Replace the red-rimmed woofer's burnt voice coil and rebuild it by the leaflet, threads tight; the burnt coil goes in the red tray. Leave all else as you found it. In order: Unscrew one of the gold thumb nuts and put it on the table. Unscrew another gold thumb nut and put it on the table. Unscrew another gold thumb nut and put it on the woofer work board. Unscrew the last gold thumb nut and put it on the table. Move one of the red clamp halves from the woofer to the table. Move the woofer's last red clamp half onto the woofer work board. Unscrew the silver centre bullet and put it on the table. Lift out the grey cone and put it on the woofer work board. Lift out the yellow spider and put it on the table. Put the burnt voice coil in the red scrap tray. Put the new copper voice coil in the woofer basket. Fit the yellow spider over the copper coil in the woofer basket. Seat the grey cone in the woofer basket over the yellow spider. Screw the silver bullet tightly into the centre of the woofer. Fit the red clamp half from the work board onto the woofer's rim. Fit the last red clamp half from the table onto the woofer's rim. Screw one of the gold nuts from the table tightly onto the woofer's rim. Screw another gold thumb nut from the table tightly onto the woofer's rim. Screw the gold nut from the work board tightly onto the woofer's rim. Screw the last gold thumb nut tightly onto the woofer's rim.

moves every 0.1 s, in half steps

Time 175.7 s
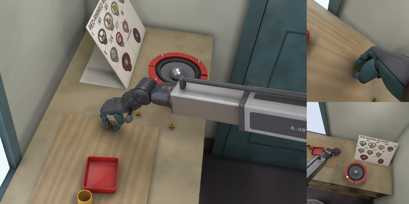C544 R483755484500600500409500541015t515533622i524563623m506562623r492529567l483531558e532699465

Rt500494500i500505500m500506500r499502505l499500505
Rt500496500i500502500r499501506
Rm500501500r499502505l499501508
Rr500501503l500501506
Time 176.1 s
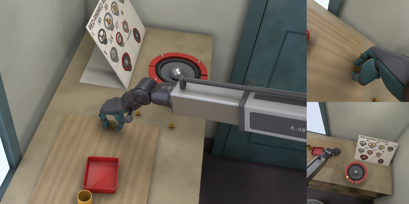C544 R483755484500600500409500541025t515527622i524567623m506568623r491530573l482531564e532699465

Rr500501503l500502507
Rr500501503l500501504
hold
Rr500500502
hold
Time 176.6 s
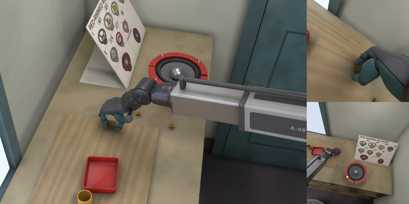C544 R483755484500600500409500541025t514527622i524567623m506568623r491532578l482532570e532699465

R500496500
R500474500
R499450502
R501428503
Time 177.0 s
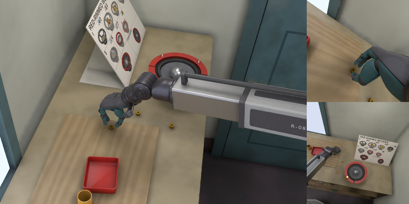C544 R483748484500600500409500541025t514527622i524567623m506568623r491531578l482532570e532694465

R501412503
R503408504501502498500
R509412509501510498500
R532436526500538500500
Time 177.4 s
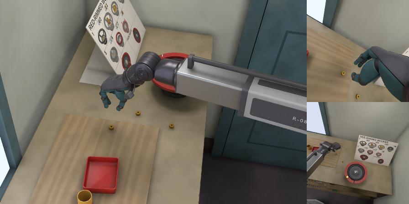C544 R484730485500600500410500543025t515527622i524567623m506568623r491531578l482532570e533678465

R557460548500566500500
R571482556500580500500
R576496559500588500500
R580502556501588498500
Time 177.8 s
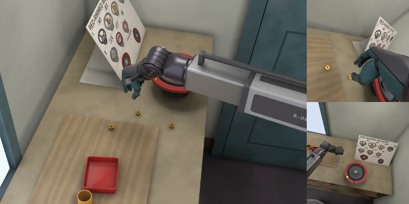C544 R498725495499600499447501585025t515527622i524567623m506568623r492531578l482532570e539673463

R579502552504588497500
R579502549504588497500
R579502547501588498500
R581502544501588498500
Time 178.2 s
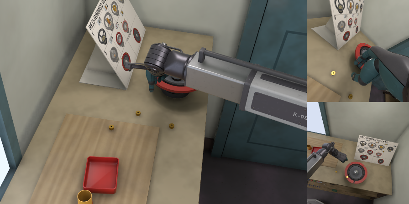C544 R518725507499600499518501598025t515527622i524567623m506568623r491531578l482532570e540673467

R580504541502588496500
R582504537502588496500
R581502535499588497500
R580502532499588497500
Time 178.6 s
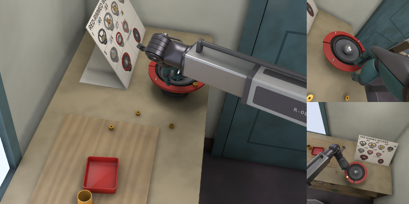C544 R534725514499600500569501572025t515527622i524567623m506568623r491531578l482532570e539673478

R581504530499586497500
R580506528499584497500
R575506523499580497500
R556514518499556497500
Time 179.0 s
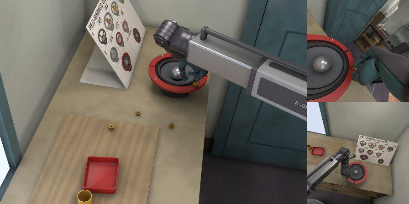C544 R553726520499600500599501513025t515527622i524567623m506568623r491531578l482532570e544674494

R533522509499528497500
R513518504499510497500
hold
hold
hold
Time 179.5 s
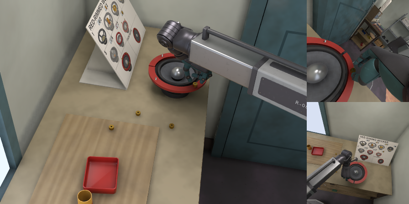C544 R556728521500600500600500506025t515527622i524567623m506568623r491531578l482532570e547676499

R498510499500504500500t500501500i500499500m500499500
R498520499500508500500
R497522501500506500500
R499518502500504500500
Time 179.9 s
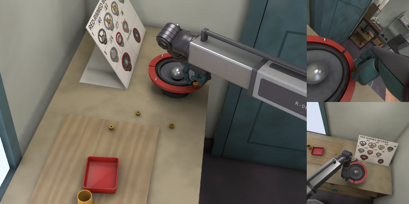C544 R555732521500600500600500502024t515528622i524566623m506567623r491531578l482532570e546679500

R500512500
hold
hold
Rt500502500i500496500m500499500
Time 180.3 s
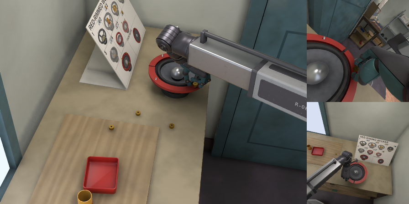C544 R556733521500600500600500501024t515528622i524566623m506567623r491531578l482532570e546681500

Rt500505500i500493499m500495500
hold
Rt500505500m500495500
Rt500502500i499500500m500498500
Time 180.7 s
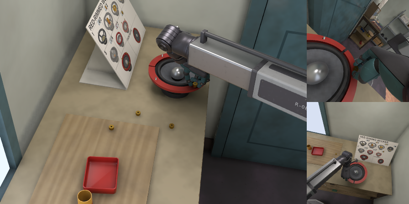C544 R556733521500600500600500501013t515533622i524561623m506562623r491531578l482532570e546680500

Rt501505498i499497499m500498499r500500498
Rt501510496i499494499m500496498r500499496l501499497
Rt501508497m500497499l502499496
R500500500500492500500t501508497m500497499r500499496
R500500500500454500500t502510496i499493498m500496498r500499496l502500496
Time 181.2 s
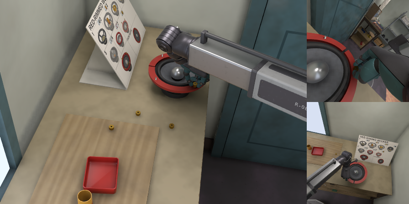C544 R556733521500600500600500503010t515535621i524560622m506560622r492531575l483531566e546681499

R500498500500414500500t502512495i499492498m500495497r500499496l502500496
R500498500500396500500t501513495r500499496
R500498500500396500500t500515494i498491498m499494498r500499496l501499496
R500496500500434500500t500516493i498490497m499493497r500499496l500499496
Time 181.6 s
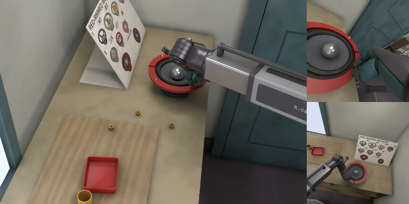C544 R556733520500600499574500567008t516536621i524559622m506560621r492529571l484531562e557680484

Rt500517493r500499496
R499498502502496501500t500519492i498488496m500491496r500499496l500500498
Rr500499496
hold
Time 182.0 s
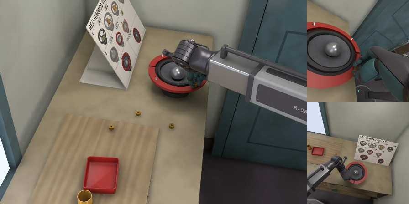C544 R556733520500600500567500575007t515536621i525558622m506559621r492528567l483530558e559680482

Rm500491497r500500497l500501499
hold
R500496500
hold
Rr500501498
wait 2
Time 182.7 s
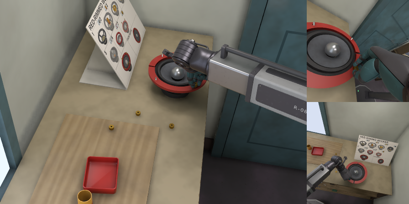C544 R556733520500600500567500575007t515536621i525558622m506559622r492529564l483531556e559680481

R501496503500454500500
R502496501498408499500
R503496499498390499500
R500496500499390502500
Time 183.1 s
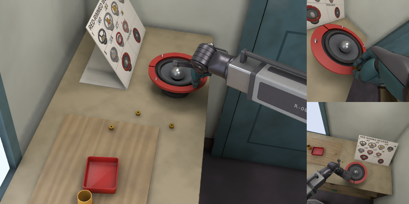C544 R556733520501600499508501600007t515536621i525558622m506559622r492529564l483531556e573679477

R500496500499390502500
R500496500499392502500
R500498500499394502500
R500498500498398504500
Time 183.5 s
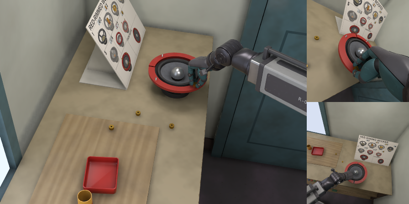C544 R556733520502600499442502582007t515536621i525558622m506559623r492529564l483531556e590679481

R500496500498396504500
R500496500498392504500m500490495
R499498502496388503500
R499498502496390503500
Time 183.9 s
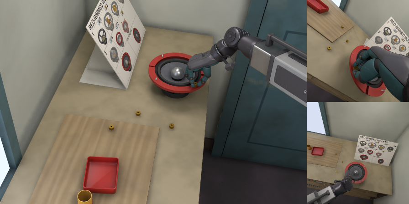C544 R556733521501600501401501515007t515536621i525558622m506559622r492529564l483531556e597679499

R497496501496388503500
R497498501497388501500
R497498501496388500500
R497498501496388498500
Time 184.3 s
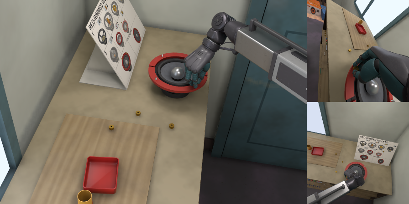C544 R556733521500600501429501429007t515536621i525558622m506559622r492529564l483531556e588680519

R497498501496388498500
R497498501496390498500t501517493i497491497m499491495
R497498501496422498500t501508497i499496499m500496498
R498498499496466498500t500499500i501500500m500501500r500500501
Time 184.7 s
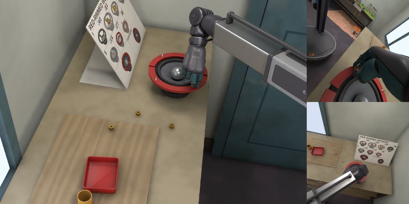C544 R556733521499600500487500401008t515536621i525559622m506560622r492529564l483531556e571680528

R498498499i501500500r500500501
Ri500501500m500501500r500500499
Rt500500499m500501500r500500499
Rt500499500i500502500m500502500
Rt500496500i500504500m500504500
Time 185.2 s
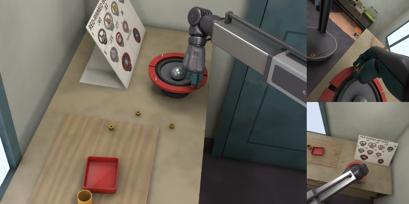C544 R556733521500600500488500401012t515534621i525560622m506561622r493529565l483531557e569680528

Rm500504500
Rr500500502l500500502
Rt500498500i499502500r499500503
Rm500501500r499501509l500500508
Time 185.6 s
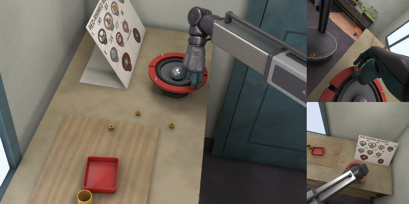C544 R556733521500600500488500401020t515530621i525564622m506566622r492529566l483531558e569680528

Ri499502501l500499508
Rl499501509
Rt500499501r500501503
Ri500501500r500501503l500502504
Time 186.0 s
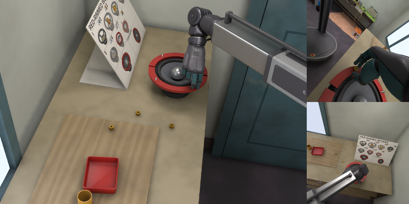C544 R556733521500600500488500401022t515529621i524566623m506566622r492530575l482531567e569680529

hold
Rr500501502l500501502
R498502499l500500502
Rl500500502
hold
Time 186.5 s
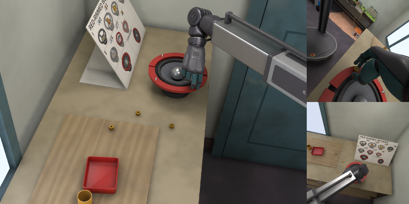C544 R556733521500600500488500401023t515528622i524567623m506566622r492531578l482532570e569680528

hold
R500500500501546498500
R500500500503592499500
R501498498502608501500
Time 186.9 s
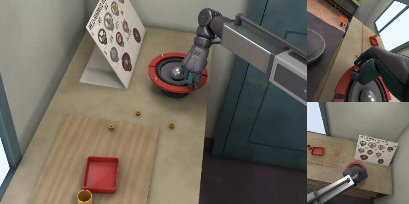C544 R556733521501600500447501415023t515528622i524567623m506566622r492531578l482532570e577680526

R501498498501610503500
R501498498502610501500
R499496497502610501500
R498496499502612501500
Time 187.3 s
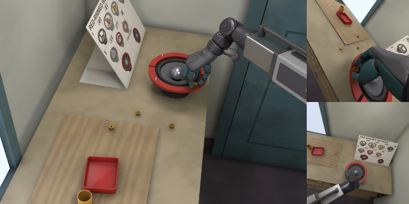C544 R556732521501600499402501482023t515528622i524567623m506566622r492531578l482532570e593679511

R500498500504612502500
R501498498504612502500
R499498497504610500500
R496498498504608500500
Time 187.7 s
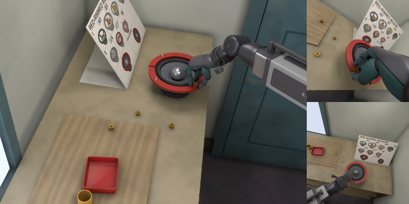C544 R556732520501600499420502561023t515528622i524567623m506566622r492531578l482532570e596678489

R496498500504604500500
R497500501504602500500
R497500501504604500500
R497500501503608499500
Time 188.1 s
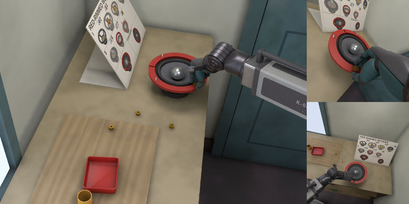C544 R556732520499600499485501599023t515528622i524567623m506566622r492531578l482532570e584679477

R496500503504612497500
R496502503504612497500
R496502503502610496500
R496500503501610498500
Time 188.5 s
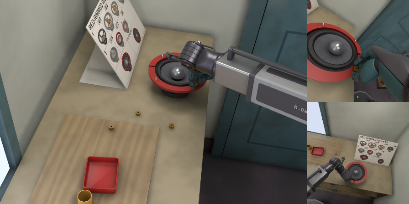C544 R556733520499600500563501577023t515528622i524567623m506566622r492531578l482532570e564679479

R496500503501612498500
R496502503499612497500
R498502504499610497500
R499500502499576497500
